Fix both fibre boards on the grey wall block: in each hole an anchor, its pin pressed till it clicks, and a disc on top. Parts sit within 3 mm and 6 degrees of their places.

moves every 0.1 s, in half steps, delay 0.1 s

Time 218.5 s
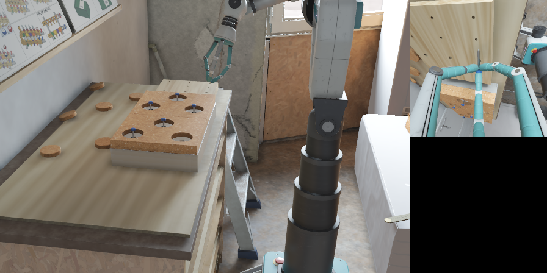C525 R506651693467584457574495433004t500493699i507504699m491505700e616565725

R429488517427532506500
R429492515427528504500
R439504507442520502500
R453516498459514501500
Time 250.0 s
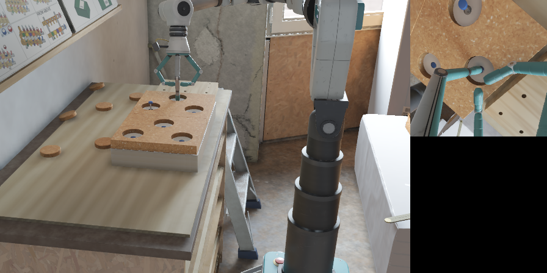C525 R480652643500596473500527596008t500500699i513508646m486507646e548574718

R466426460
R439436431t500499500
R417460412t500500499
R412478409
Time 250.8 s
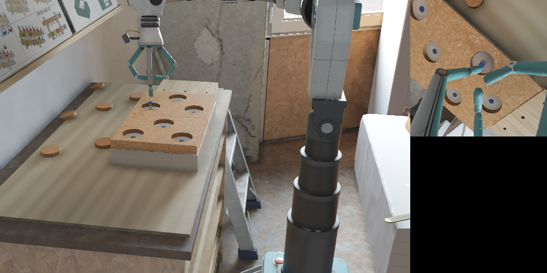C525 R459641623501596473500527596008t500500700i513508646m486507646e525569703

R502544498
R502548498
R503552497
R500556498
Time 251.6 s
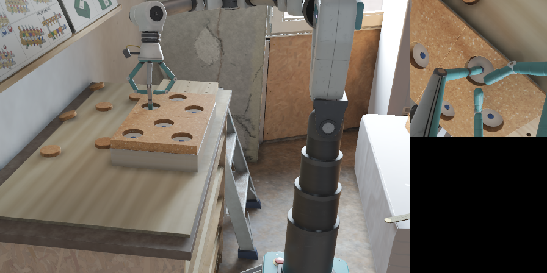C525 R459652622499596472500528596009t500501698i513508646m486507646e524575702

hold
hold
R501512504t500500503
R501488504e502484502
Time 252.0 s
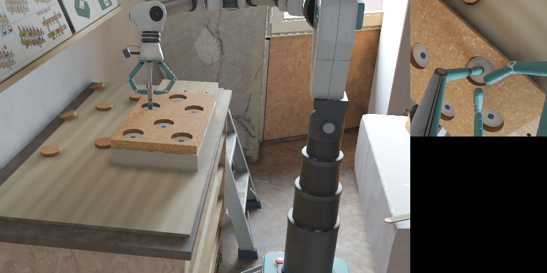C525 R459652622499596472500528596009t500501698i513508646m486507646e524576702

R502458502t500499503
R502430498
R505416495t500500499
R505428495
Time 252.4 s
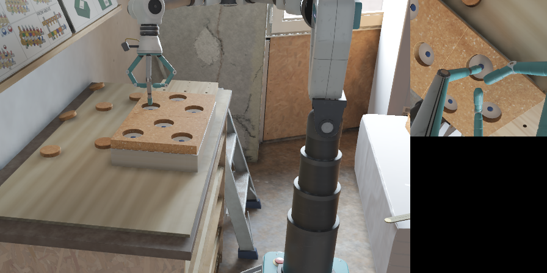C525 R459644623500596473500527596008t500500701i513508646m486507646e524572703

R503456497
hold
hold
hold
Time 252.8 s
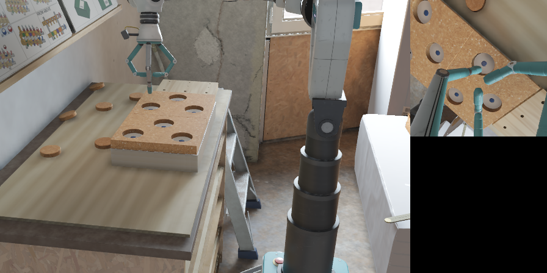C525 R459637623500596473500527596009t500501700i513508646m486507646e524568703

hold
Rt500495501i502501505m499501505
Rt500471507i513507528m487508528
Rt500438507i539522548m461523548
Rt500423500i555532544m445532544
Rt500436492i547527523m453527523
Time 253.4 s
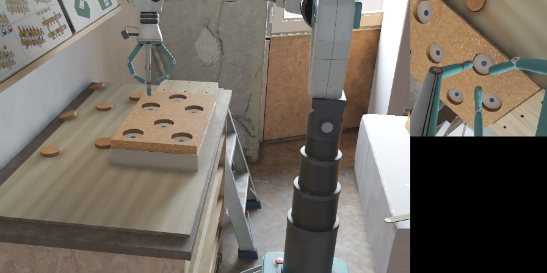C525 R459637623500596473500527596056t500468707i530518678m470517678e524568703

Ri527515505m474515505
Ri513507499m487508499
hold
hold
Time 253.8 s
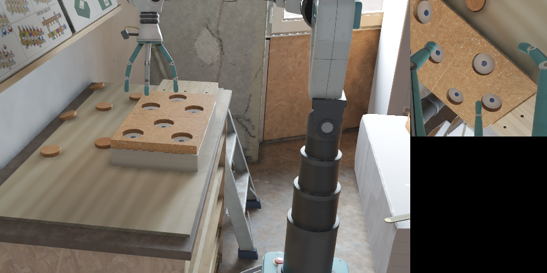C525 R459637623500596473500527596172t500405700i579545700m422545700e524568703

R493498521505516503500t500506500i494497500m506496500
R481496547509532504500t500511500i489494500m511494500
R470496579514552509500t500512500i490494500m510494500
R462496596516564512500t500512500i490495500m510494500
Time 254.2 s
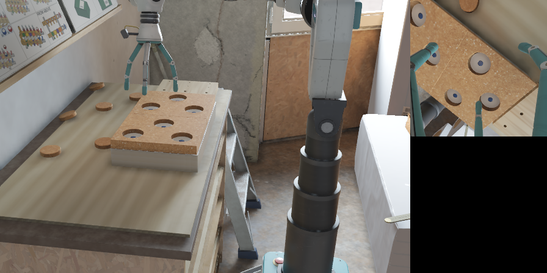C525 R458637625498597475504525597170t500408700i579545700m421545700e526567704

R458498605515572516500t500512500i490494500m510494500
R455498609514574520500t500511500i490494500m510494500
R455498611511574523500t500511500i490494500m510494500e544484532
R455498611507574526500t500512500i490494500m510494500
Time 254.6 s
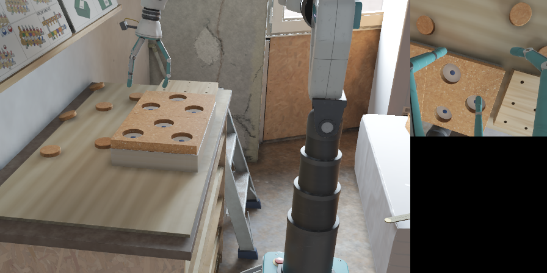C525 R449637646481598489544519588133t500426700i563536700m437536700e532564709

R455498609504572529500t500511500i490494500m510494500
R455502609501572531500t500511500i490494500m510494500
R451504610497570532500t500512500i490494500m510494500
R445508611494568536500t500512500i490494500m510494500
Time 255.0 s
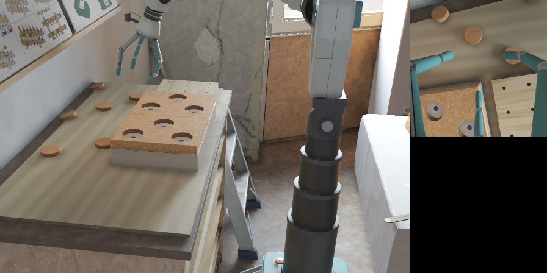C525 R440637667464593504575527561104t500441700i551529700m449529700e539563714

R437516609492564537500t500511500i490495500m510495500
R430526605492560537500t500512498i484491498m516491498
R423536598490554537500t500501500i499499500m501500500e493526496
R417542590488550536500t500500501i501501500m499501500e482530490
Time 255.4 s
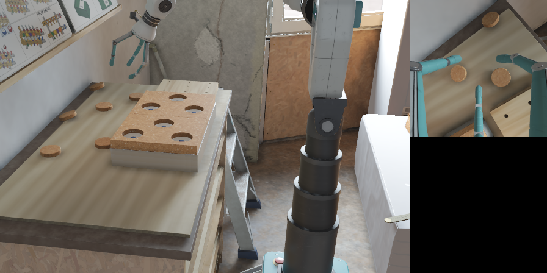C525 R428640688449584518585546526072t500457699i536521699m464521699e543566716

R412548585488544534500t500498501e469536481
R410550583486540534500e464542476
R409552580486538534500
R413552577486534534500
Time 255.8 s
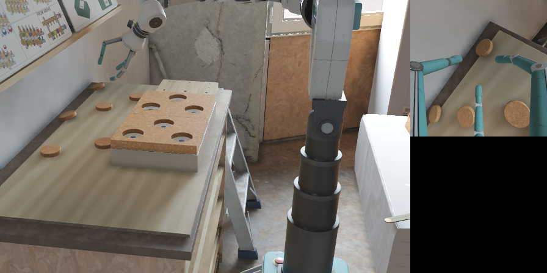C525 R414647703440576527579562502074t500456700i537522699m463522699e538572713

R427552562490526528500
R448548542494516519500
R473532521498508510500
hold
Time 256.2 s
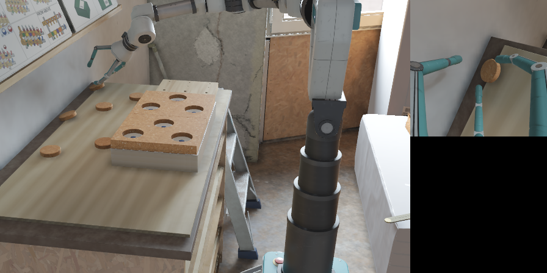C525 R398656717433566533565574482074t500457700i537522699m463522699e531580707

hold
hold
hold
hold
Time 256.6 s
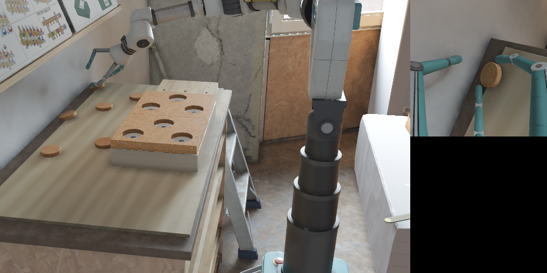C525 R396659719432565535562576480074t500457700i537522699m463522699e530582706

R501496494
R501494494
hold
hold
hold
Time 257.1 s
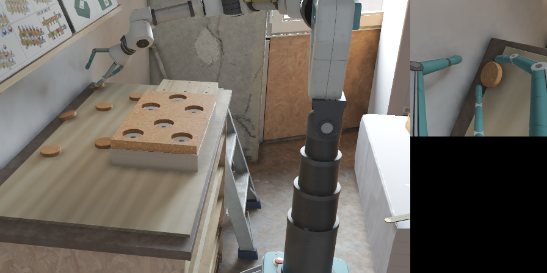C525 R396659719432565535562576480074t500457700i537522699m463522699e529581706

R499508496
R495520495502500498500
R491528496
R490526498
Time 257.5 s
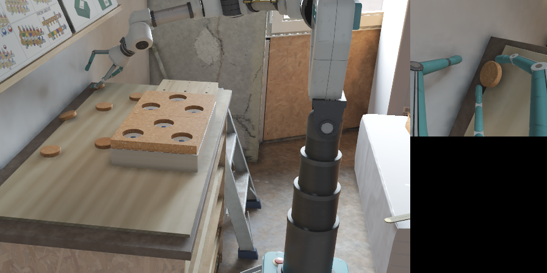C525 R395661719432565535563576481074t500457700i537522699m463522699e529582705

R496516501
hold
hold
Rt500503500i498498500m502498500
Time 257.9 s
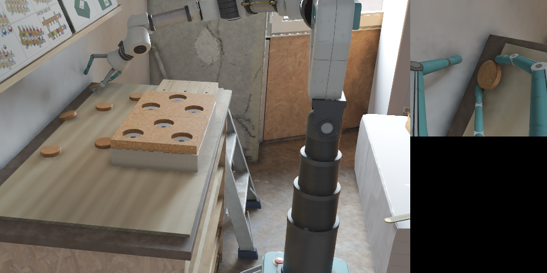C525 R394664719433565535563575481074t500457700i537522699m463522699e527584703

Rt500505500i496497500m504497500
Rt500505500
Rt500505500i496498500m504498500
Rt500505500i496498500m504498500
Rt500503499i495498499m505498499
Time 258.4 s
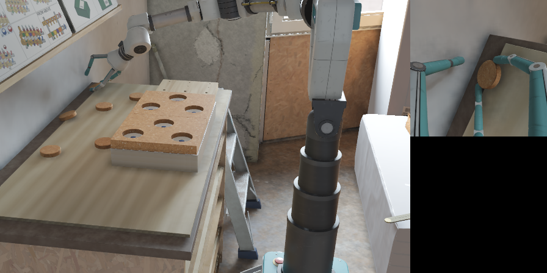C525 R394664719432565535563576481065t500462700i534519699m466519699e527584703

Rt500504499i493496499m507496499
Rt500502499i493497499m507497499
hold
hold
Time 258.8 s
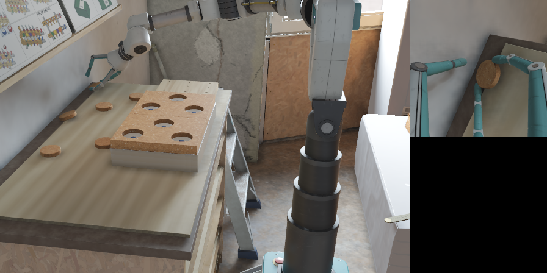C525 R394664719432565535563576481059t500467699i533517699m467517699e527584703

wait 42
R510470492498496498500
R520446482497490495500
R549434462494478489500
R577444439492462482500e566464555
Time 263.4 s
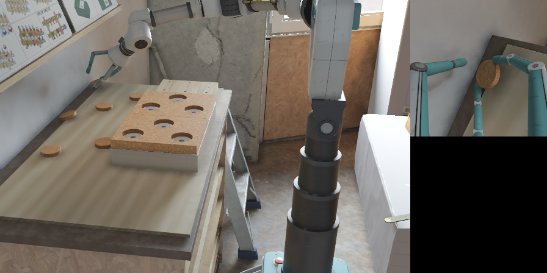C525 R395661718432566533564575482059t500468698i533517699m467517699e528582705

R594452425490452479500
R602456420488446481500
R602460418487444485500
R602460418486442489500
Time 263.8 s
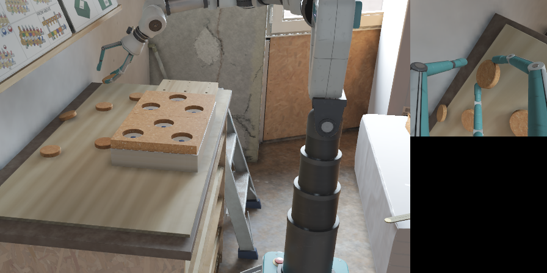C525 R411652703435575509575566498059t500468698i533517699m467517699e542576715

R602462418485442493500
R602462418484442497500
R602466418482442500500
R602468416481442504500
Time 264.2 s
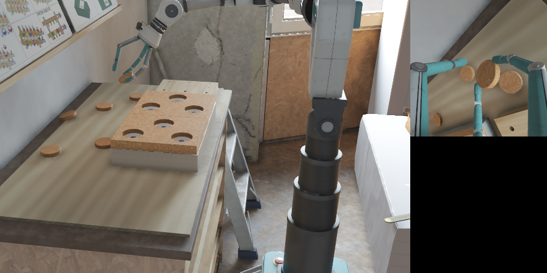C525 R427646690439578485576563517059t500468698i533517699m467517699e557576722

R601472416479442510500
R601476416480444514500
R602480418480444518500
R602482416477446522500
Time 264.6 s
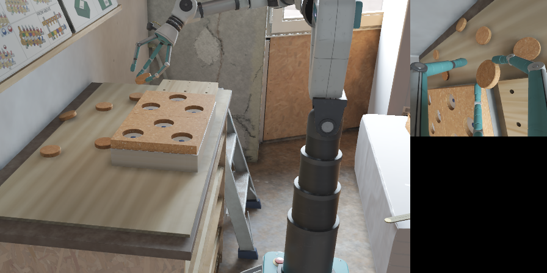C525 R447641671447570453562570536059t500468698i533517699m467517699e571578726

R602484416476448525500
R601484416475452529500
R599484415475454531500
R596488419474458533500
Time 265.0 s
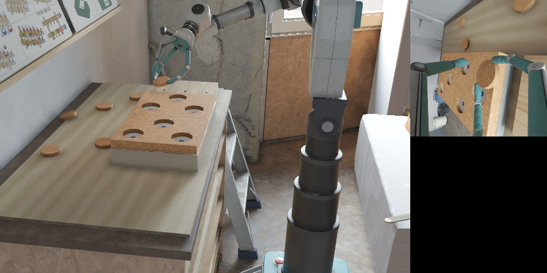C525 R466637655455555429537583541059t500467698i533517699m467517699e582579727

R576504433477468528500
R553518454483480521500
R526518475
R511510488
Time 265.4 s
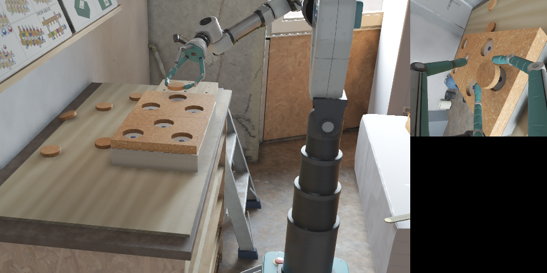C525 R478637644462540417518592535059t500467698i533517699m467517699e588580728

R503502495500498502500
hold
hold
hold
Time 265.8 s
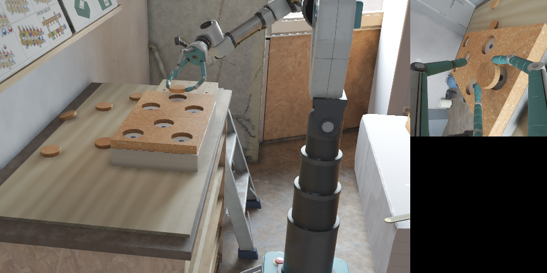C525 R479638642462537415515593534059t500467698i533517699m467517699e588581727

R501516494
R500532492e486508499
R500532492t500497500i497500499m503500499e486508499
Rt500491501i502504500m498504500e496506499
R503502497t500487501i506506500m494506500
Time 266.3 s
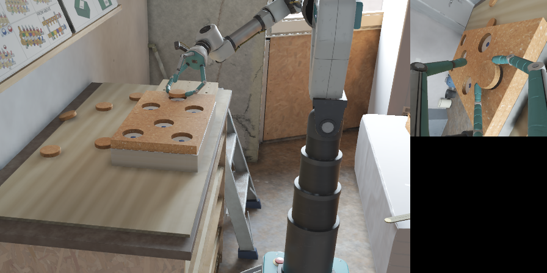C525 R479642642463537415515593534059t500467698i533517699m467517699e587582727

Ri506505501m494505501
Ri505503500
Ri502501500m498501500
hold
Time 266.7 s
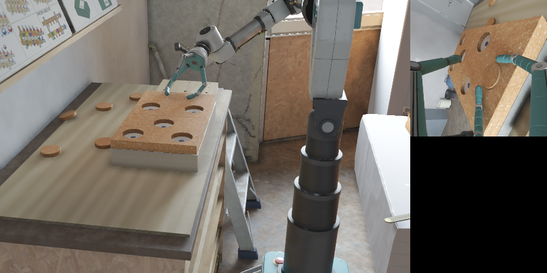C525 R479643642462537415515593534079t500454699i540523700m460523700e587583727

hold
hold
R486478497500504498500
R466460497501508494500t500502500i498499500m502499500
R427460496503516488500t500507499i491495499m509495499
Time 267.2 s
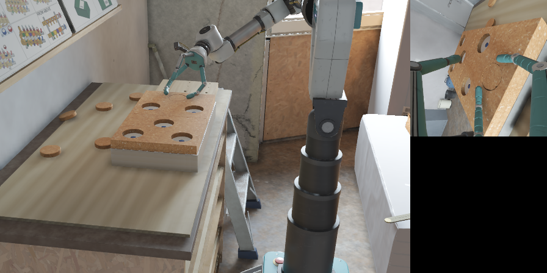C525 R478642642462538416516593534080t500454699i540523699m460523699e587583727

R395476495503524484500t500502500i498499500m502499500
R372492496502530482500t500507499i492495499m508495499e419524486
R365500497501532484500t500498501i503502501m497502501
R365508499501530486500
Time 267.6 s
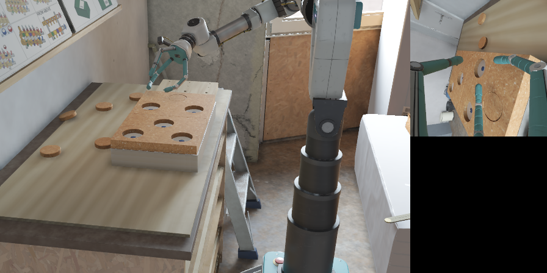C525 R462638642455542421528590532069t500459699i535520699m465520699e577586726

R367514501501528488500
R368524504500524490500i502501500
R370528504500522492500
R370532504499520494500e403526450
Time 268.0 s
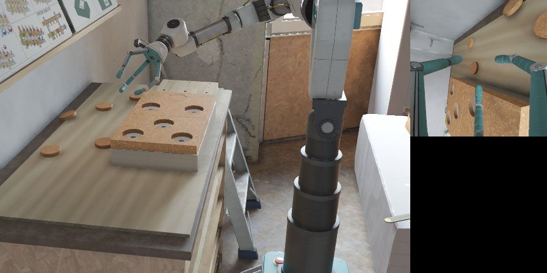C525 R437641643447546429540588526074t500457700i537522700m463522700e560590721

R370534504499520494500e402524444
R370534506499520496500
R370536504499520496500
R370534504499520496500
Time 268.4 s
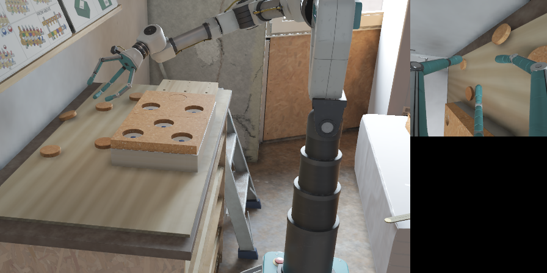C525 R410649646440547435547586520074t500457700i538522700m462522700e542594711

R376534503499518496500
R400536498499514496500
R430536493500510498500
R465526490
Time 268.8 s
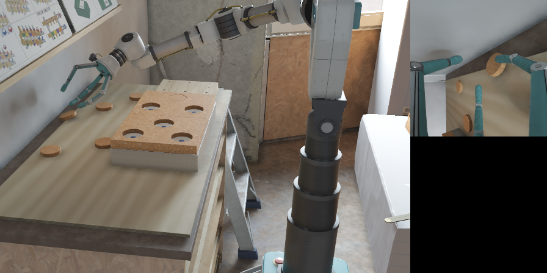C525 R389656647436548440551585514074t500457700i538522700m462522700e525600696

hold
R500500498
hold
hold
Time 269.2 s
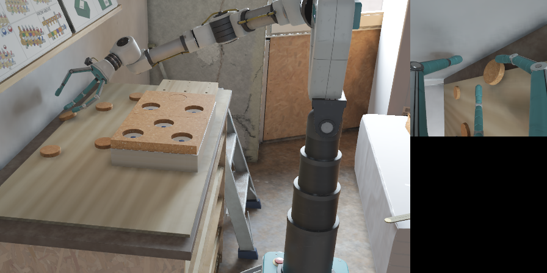C525 R386659646435549441552585513074t500457700i538522700m462522700e521602690

R497508493
R494518490
R490528488
R490526488
R494516490
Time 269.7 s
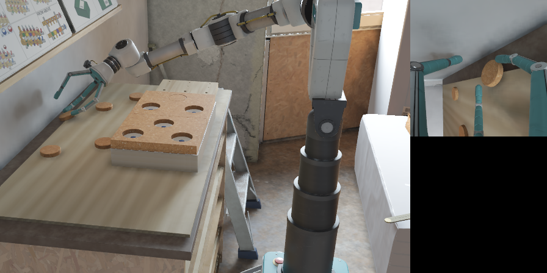C525 R384662645435549441552585513074t500457700i538522700m462522700e520604687

hold
hold
Rt500503500i497499500m503498500
Rt500505500i495497500m505497500
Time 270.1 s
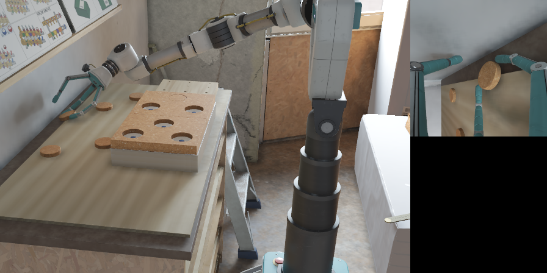C525 R383664644435549442551585513074t500457700i538522700m463522700e518606684

Rt500505500
Rt500506500i496497500m505497500
Rt500502499i497499499m503498499
Rt500505498i492496498m508496498
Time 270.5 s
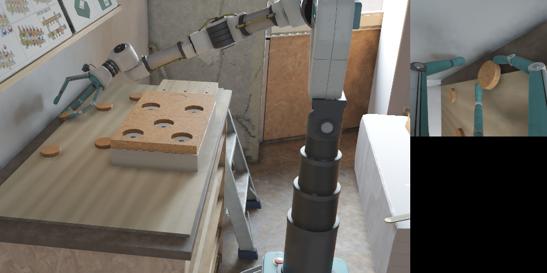C525 R383664644435549442552585513063t500464700i534519700m467519700e518606684

hold
Rt500503500
hold
hold
hold
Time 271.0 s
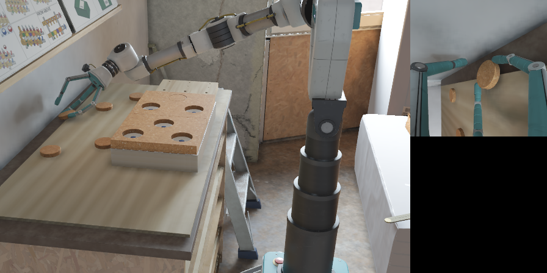C525 R383664644435549442552585513058t500468699i533517699m467517699e518606684

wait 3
R511472494502498498500
R526448492502492498500
R561434485504478499500
R595442478506462501500e533458563
R617450471505452503500e540464562
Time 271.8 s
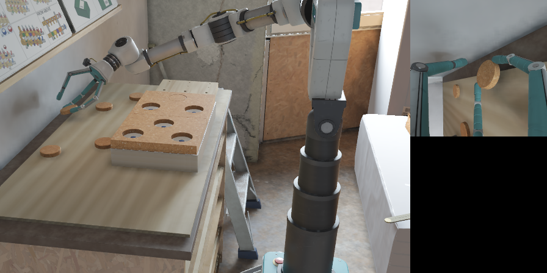C525 R386659644437550441552584515058t500468699i533517699m467517699e521601690

R624454468503448505500
R626456466499448506500
R624456466496448509500
R624458466493448513500
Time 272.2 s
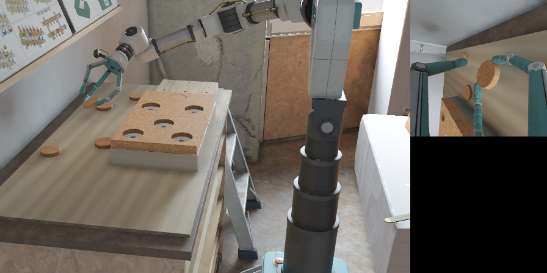C525 R406651638454551427543584531058t500468699i533517699m467517699e529595702

R625460464491448514500
R627460464486450515500e535504526
R627460464482452517500
R624460466480454518500
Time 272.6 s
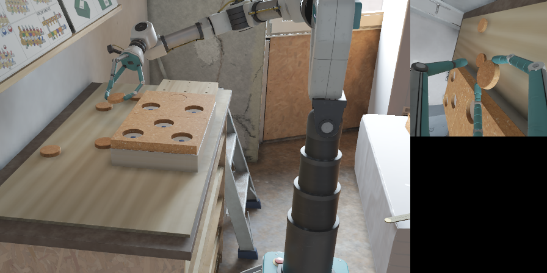C525 R432643630477544413523589539058t500468699i533517699m467517699e537595708

R618466467478458518500
R596486472480466514500
R568504478485478511500
R538512488490488506500
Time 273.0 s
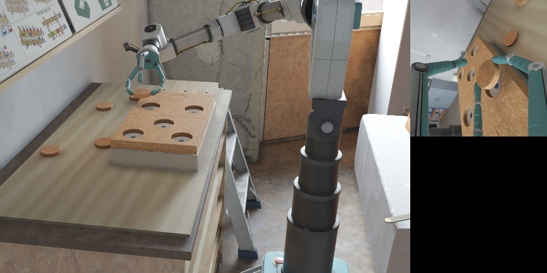C525 R452636625494533406506594532058t500468699i533517699m467517699e544597711

hold
hold
hold
hold
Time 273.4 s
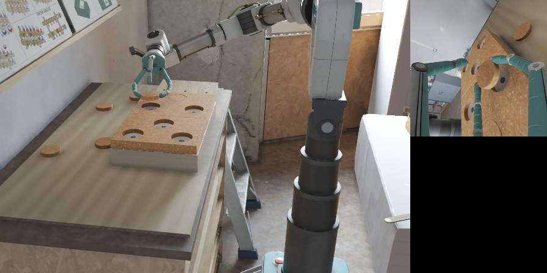C525 R459638623500527404500596527058t500468699i533517699m467517699e545600711

hold
hold
R500498498
hold
hold
R502498498
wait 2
R503518495
R504534493
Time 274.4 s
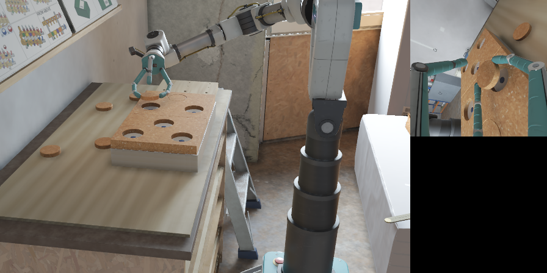C525 R459638623500527404500596527058t500468699i533517699m467517699e545600711

R504532493t500496500i496500500m504500500
R501516494t500490500i502504500m497504500
Rt500487501i506506501m493506501
Ri507506500m493506500
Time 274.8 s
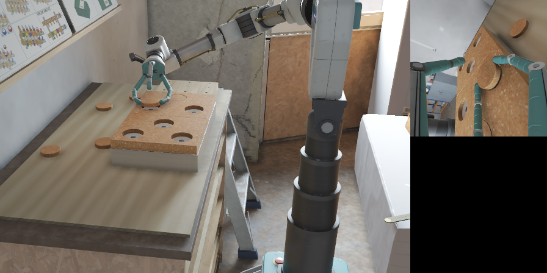C525 R459643622500527404500596527066t500461699i535519699m466519699e545602710

Ri505503500
hold
Rt500499500
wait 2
R488474487509502506500e491478504
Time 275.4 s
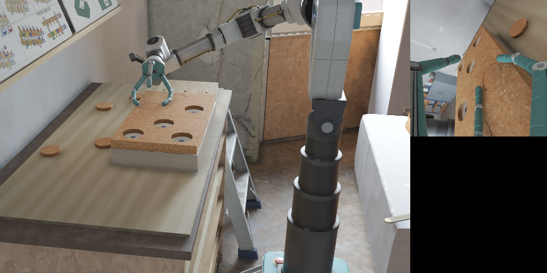C525 R459643622500527404500596527080t500454700i540523699m459523699e545602710

R471452475519504515500t500503500i498499500m502499500e482460506
R441444452536506531500t500505499i494497499m506497499e463442500
R417456430550508542500t500515497i482490497m518489497
R402474417561508550500t500503500i496498500m504498500
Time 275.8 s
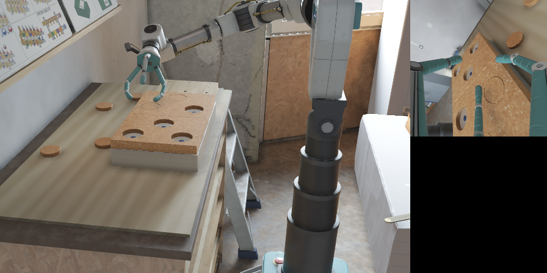C525 R452637618494540409491591540072t500458699i536521699m463521699e542597711

R394488413564508553500t500496501i505503501m495502501
R394506413566508552500
R395518411566508552500
R395530411569506550500m499501500
